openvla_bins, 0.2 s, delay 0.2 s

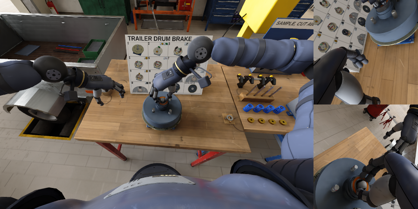R 24 -23 482, -2 55 83, -98 14 -11, 21, tips 15 28 124, 23 64 125, 6 63 124, -10 40 66, -22 39 60. L -199 -25 513, 0 56 83, -85 44 -29, 75, tips 15 -2 124, 24 -92 125, 6 -92 125, -10 -40 66, -21 -39 60. Base. Head -7 56. Camera 1399, 0 -56 -83

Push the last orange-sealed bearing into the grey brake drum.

128 131 133 128 128 128 60 128 129 127 128 128 128 128 128 128 128 128 128 128 128 128 128 128 128 128 128 128 199 128 128 128 128 128 128 128 128 128 128 128 128 128 128 128 128 128 128 128 128
